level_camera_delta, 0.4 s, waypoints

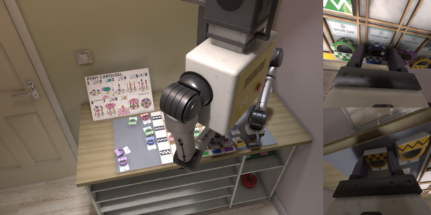R 461 1154 951, 0 100 0, -100 0 -7, 50. L 242 1145 930, 0 100 0, 98 0 18, 60. Base. Camera 1183, -3 68 73, 100 5 0

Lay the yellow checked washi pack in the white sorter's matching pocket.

R500494500500500500499 L500494500500500500500 B500500500
